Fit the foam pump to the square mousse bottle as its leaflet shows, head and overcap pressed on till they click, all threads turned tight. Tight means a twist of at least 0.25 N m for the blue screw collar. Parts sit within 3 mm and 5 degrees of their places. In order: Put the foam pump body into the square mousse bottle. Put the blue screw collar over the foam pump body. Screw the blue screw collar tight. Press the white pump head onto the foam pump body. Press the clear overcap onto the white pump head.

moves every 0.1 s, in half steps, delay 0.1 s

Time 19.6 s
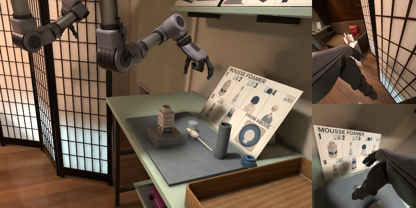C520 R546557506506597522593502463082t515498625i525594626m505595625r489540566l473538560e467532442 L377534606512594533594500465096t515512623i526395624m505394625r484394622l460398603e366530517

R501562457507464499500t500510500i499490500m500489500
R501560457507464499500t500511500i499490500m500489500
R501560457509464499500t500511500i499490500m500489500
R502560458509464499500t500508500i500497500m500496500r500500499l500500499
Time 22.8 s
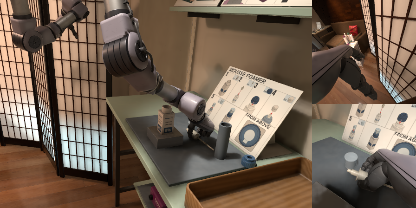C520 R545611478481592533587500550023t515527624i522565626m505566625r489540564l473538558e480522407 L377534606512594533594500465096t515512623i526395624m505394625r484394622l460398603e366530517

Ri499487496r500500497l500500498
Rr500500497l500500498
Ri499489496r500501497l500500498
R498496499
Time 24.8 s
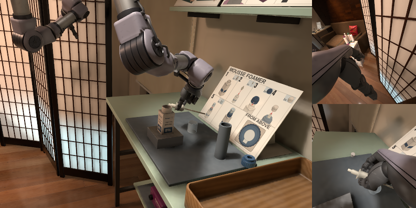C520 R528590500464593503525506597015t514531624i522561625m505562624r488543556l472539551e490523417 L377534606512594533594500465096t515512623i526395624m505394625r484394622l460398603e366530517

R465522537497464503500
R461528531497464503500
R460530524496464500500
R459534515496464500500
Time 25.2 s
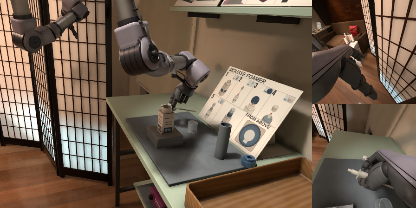C520 R521594506463593493501508600015t514531624i522561625m505562624r488543556l472539551e488527428 L377534606512594533594500465096t515512623i526395624m505394625r484394622l460398603e366530517

R458536506497464501500
R459538500497464501500
R463536495497468501500
R470530494497472501500
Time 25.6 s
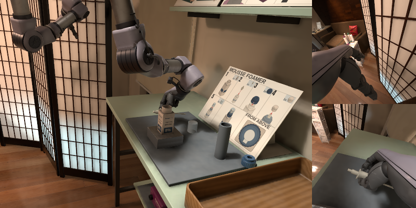C520 R511603508466592480471510595015t514531624i522561625m505562624r488543556l472539551e484529442 L377534606512594533594500465096t515512623i526395624m505394625r484394622l460398603e366530517

R483526495498484499500
R494526498
R500526500
R502524501500500500500
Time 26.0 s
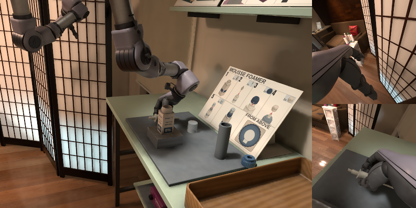C520 R508609506469592476462511592015t514531624i522561625m505562624r488543556l472539551e483529446 L377534606512594533594500465096t515512623i526395624m505394625r484394622l460398603e366530517

R500514500
hold
hold
R502500501
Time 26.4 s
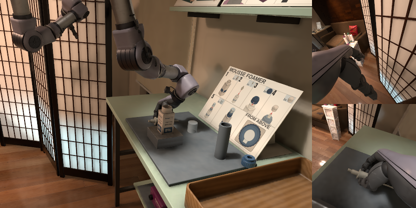C520 R508611507468592476462511592015t514531624i522561625m505562624r488543556l472539551e483529447 L377534606512594533594500465096t515512623i526395624m505394625r484394622l460398603e366530517

hold
Rt502514496i499492498m500495498l500501500
R500500500t501505499i500497499m500498499
Rt500499500i500501500m500501500l500499500
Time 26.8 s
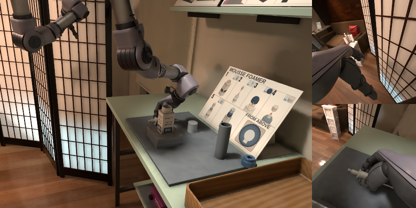C520 R508611507469592476462511592016t514531624i522561625m505562624r488543556l472540551e483529447 L377534606512594533594500465096t515512623i526395624m505394625r484394622l460398603e366530517

Rl500499500
Ri500501500m500501500
Rt500500499
Rt500498500i500502500m500502500
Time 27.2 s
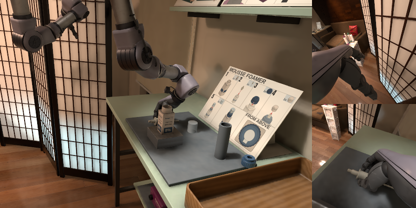C520 R508611507469592476462511592021t514528624i522564626m505564625r488543556l472539551e483529447 L377534606512594533594500465096t515512623i526395624m505394625r484394622l460398603e366530517

Rt500494500i501508500m500507500r500499503l500499502
Rt501489500i501513499m500512500r500498506l500499505
Rt501491500i501510499m500509500r500498506l500499505
Rt500496500i500505500r500499506l500499505
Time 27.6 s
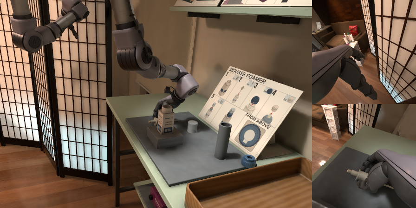C520 R508611507469592476462511592035t515522624i523571625m505572625r488541559l473538554e483529447 L377534606512594533594500465096t515512623i526395624m505394625r484394622l460398603e366530517

hold
Rm500500501r500500503l500500502
Rl500500501
Rl500500501
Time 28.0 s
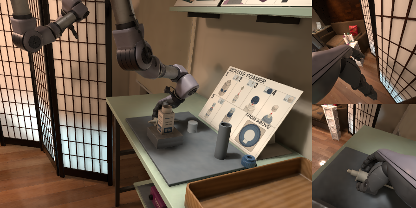C520 R508611507469592476462511592043t515518624i523576625m505576626r489540566l473537559e483529447 L377534606512594533594500465096t515512623i526395624m505394625r484394622l460398603e366530517

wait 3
R505476504
R508454506501500498500
R508450506506498492500
R503460503511496483500t500501501i500498500m500498500
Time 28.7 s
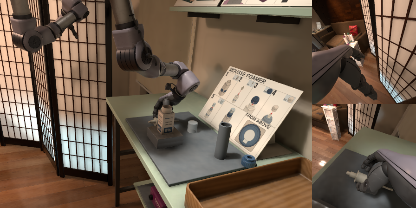C520 R509605508470592476462511592043t515518624i523576625m505576626r489540566l473537559e483529443 L378534606512594533594500465096t515512623i526395624m505394625r484394622l460398603e366530517

R497466501514494476500t500504501i500495500m500494500
R494468500516494472500
R489472495519494471500t500505500i500495500m500496500
R486474492519494469500t501506499m500497499
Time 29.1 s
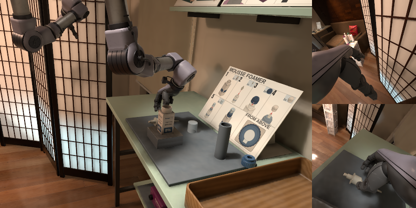C520 R509598508489598486460508591035t515521625i523572625m505571626r489540566l473537559e474530434 L377534606512594533594500465096t515512623i526395624m505394625r484394622l460398603e366530517

R481478488519494469500t500502500i500499500m500499500
R475482487519494469500
R472492484519494471500t500499500
R470498483519494471500
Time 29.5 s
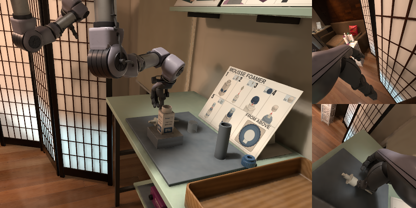C520 R506593506512599501458504590031t515524625i523570625m505569626r489540566l473537559e460530424 L377534606512594533594500465096t515512623i526395624m505394625r484394622l460398603e366530517

R473504482519494469500
R473510482519494469500i500499500
R474516485519494469500
R478520486519496469500
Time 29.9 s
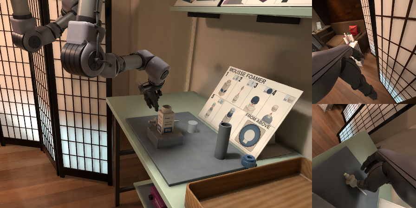C520 R501594503533593515454502589030t515524624i522569625m505569626r489540566l473537559e446526417 L377534606512594533594500465096t515512623i526395624m505394625r484394622l460398603e366530517

R483522489515496474500
R489522491514496478500
R495516496511496485500
R496508498505498493500
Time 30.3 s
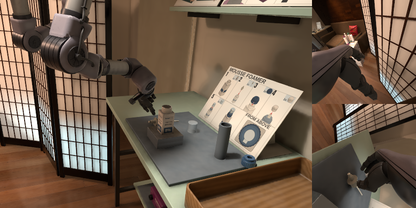C520 R498598501549583527452500588030t515524624i522569625m505569626r489540566l473537559e439524414 L377534606512594533594500465096t515512623i526395624m505394625r484394622l460398603e366530517

hold
R500500500
hold
hold
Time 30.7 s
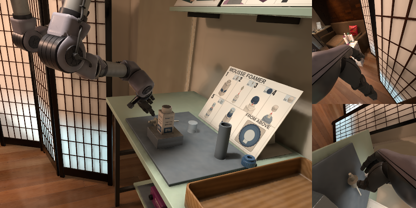C520 R498599501550582528451500587030t515524624i522569625m505569626r489540566l473537559e439524414 L377534606512594533594500465096t515512623i526395624m505394625r484394622l460398603e366530517

R503518503
R507536505
R508538506
R507534503t500502500i500498500m500498500
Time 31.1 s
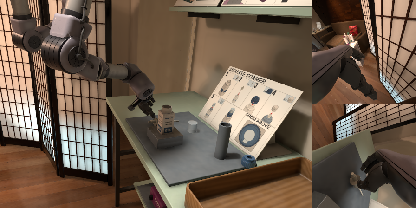C520 R499604502550582528451500587030t515524624i522569625m505569626r489540566l473537559e442525416 L377534606512594533594500465096t515512623i526395624m505394625r484394622l460398603e366530517

R506532502t500505500i500495500m500494500
R504528502
R502518501t500504500i500495500m500494500
Rt500504500i500495500m500494500
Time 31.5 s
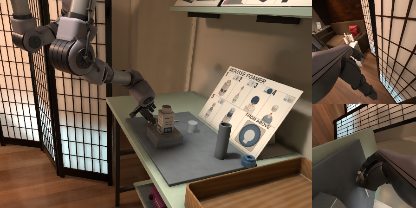C520 R500610503550582528451500587021t515529624i522564625m505564626r489540566l473537559e445526418 L377534606512594533594500465096t515512623i526395624m505394625r484394622l460398603e366530517

Rt500504500i500495500m500494500
Rt500504500i500495500m500494500
Rt500499500i500495500
Rt500502500i500499500m500498499
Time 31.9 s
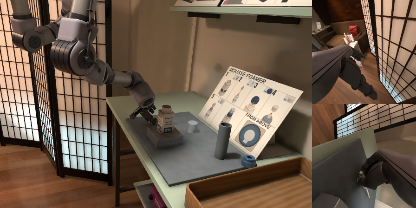C520 R500610503550582528451500587012t515531625i521559626m505558626r489540566l473537559e445526418 L377534606512594533594500465096t515512623i526395624m505394625r484394622l460398603e366530517

Rt501511497i500497498m500496497r500500499l500500499
Rt502520494i500494497m500493496r500500497l500500497
Rt502523491i499490496m500490495
Rt502521492r500500497l500500497
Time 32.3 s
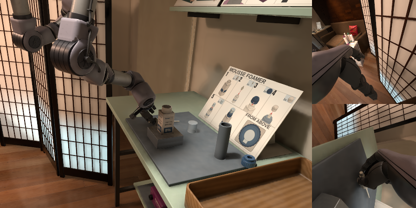C520 R500610502550582528451500587009t516534624i521558625m505557625r489540564l473537557e445526418 L377534606512594533594500465096t515512623i526395624m505394625r484394622l460398603e366530517

Ri499489496m500489495r500500497l500500498
Rl500500498
R500496500t501518493r500500497l500500498
R500476500
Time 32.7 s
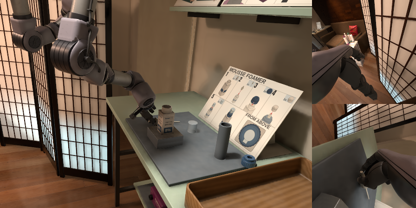C520 R500610503550582528451500587007t516535624i521558625m505556625r489540560l473537555e445526418 L377534606512594533594500465096t515512623i526395624m505394625r484394622l460398603e366530517

R502452501499500502500r500501497l500501498
R509436499494500510500
R517430496488500523500
R525430493485500531500r500501499l500501499
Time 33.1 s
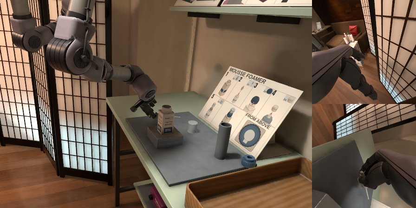C520 R501600502545585525451500587006t515536623i521557625m505556625r488541557l473538552e445525414 L377534606512594533594500465096t515512623i526395624m505394625r484394622l460398603e366530517

R527430492482500532500
R528430490482498532500
R528430490484498534500r500501499l500501499
R531430489484500534500
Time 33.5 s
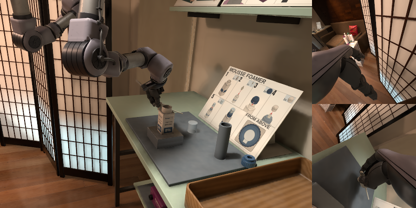C520 R505585500524596515451499587005t515536623i521557625m505555625r488542556l472539552e463525410 L377534606512594533594500465096t515512623i526395624m505394625r484394622l460398603e366530517

R529432488484500534500
R530432486484500534500
R530434484484500534500
R528434484484498534500
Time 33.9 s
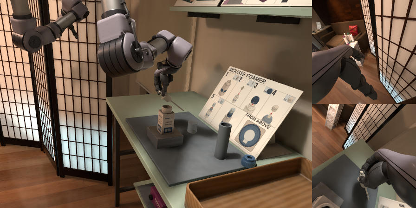C520 R510571496500600503451498587005t515536623i521557625m505555625r488543556l472540551e488519405 L377534606512594533594500465096t515512623i526395624m505394625r484394622l460398603e366530517

R527436483484498534500
R528434479483500536500
R527436477483500536500
R523440475484500534500
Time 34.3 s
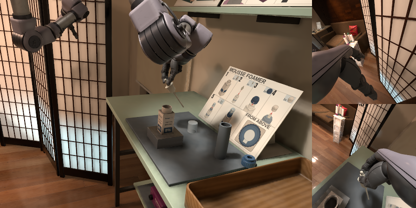C520 R514559493479597492451497587005t515536623i521557625m505555625r488543556l472540551e506509403 L377534606512594533594500465096t515512623i526395624m505394625r484394622l460398603e366530517

R520440472484500534500
R520440467484500534500
R514444460484500534500
R505456452484500534500
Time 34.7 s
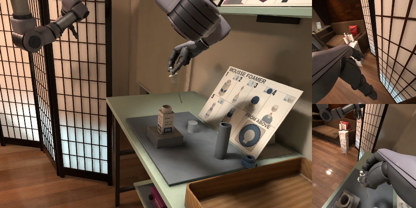C520 R518544485454586479452495587005t515536623i521557625m505555625r488543556l472540551e523491401 L377534606512594533594500465096t515512623i526395624m505394625r484394622l460398603e366530517

R496468446484500532500
R488488452487498527500
R484502461488498523500
R486506477492500514500
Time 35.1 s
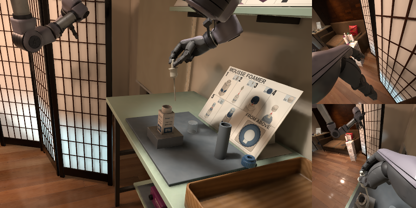C520 R516538474437572470452494588005t515536623i521557625m505555625r488543556l472540551e526484399 L378534606512594533594500465096t515512623i526395624m505394625r484394622l460398603e366530517

R494502489495500507500
R500500496
hold
hold
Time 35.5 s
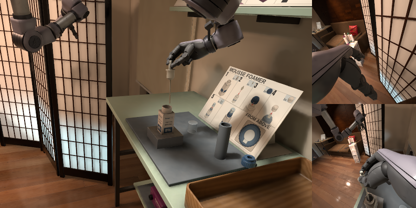C520 R515539472434568468453495588005t515536623i521557625m505555625r488543556l472540551e526484398 L377534606512594533594500465096t515512623i526395624m505394625r484394622l460398603e366530517

R501516498512500507500
R500534496522500514500
R498552495519500512500
R501564498510500506500
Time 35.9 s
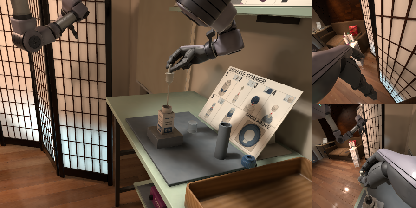C520 R515545471429566476454482587005t515536623i521557625m505555625r488543556l472540551e522491400 L377534606512594533594500465096t515512623i526395624m505394625r484394622l460398603e366530517

R500570500
R500570500
R500560500
R500550500
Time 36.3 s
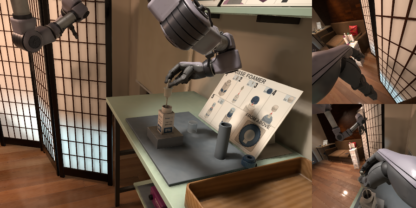C520 R515559471428565477454480586005t515536623i521557625m505555625r488543556l472540551e514504406 L377534606512594533594500465096t515512623i526395624m505394625r484394622l460398603e366530517

R502536501
R502530501
R502526501
R500526500
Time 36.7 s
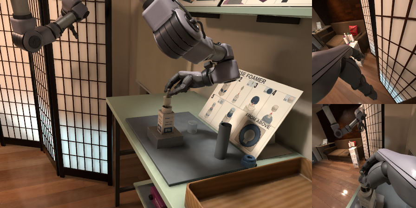C520 R515566471428566477454480586005t515536623i521557625m505555625r488543556l472540551e512508410 L377534606512594533594500465096t515512623i526395624m505394625r484394622l460398603e366530517

R498526499
R500528500
R500528500
R500528500
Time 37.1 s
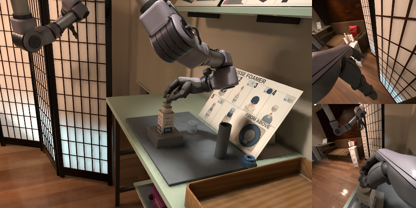C520 R515572471428566477454480586005t515536623i521557625m505555625r488543556l472540551e509512414 L377534606512594533594500465096t515512623i526395624m505394625r484394622l460398603e366530517

R500516500
hold
hold
R500500500
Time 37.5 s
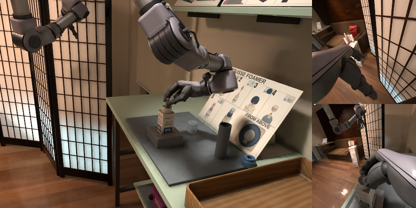C520 R515574471428566477454480586005t515536623i521557625m505555625r488543556l472540551e509513416 L377534606512594533594500465096t515512623i526395624m505394625r484394622l460398603e366530517

Rt501512496i499492497m500493497
Rt500504499i500497499m500498499
Rt500499500i500501500m500501500
hold
Ri500501500m500501500
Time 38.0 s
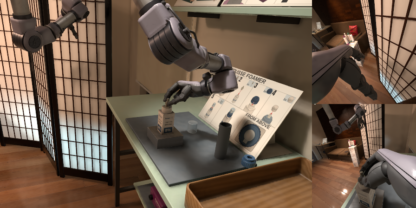C520 R515574471429566477454480586008t515534624i521558625m505557625r488543556l472540551e509513416 L377534606512594533594500465096t515512623i526395624m505394625r484394622l460398603e366530517

Rt500500499i500501500
Rt500498500i500503500m500503500
Rt500493500i501507500m500509499r500499503l500499502
Rt500492501m500510499r500499505l501498505
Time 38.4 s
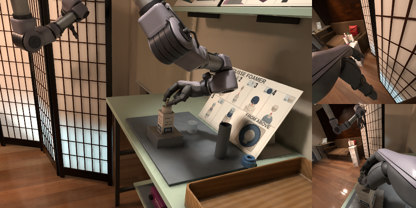C520 R515574471429566477454480586012t515533623i522561625m505559625r488543556l472540551e509513416 L377534606512594533594500465096t515512623i526395624m505394625r484394622l460398603e366530517

Rt500495501m500506500r500499505l501498506
Rt500499501r500499506l500499505
Ri500501500r500499505l500500504
Rr500499504
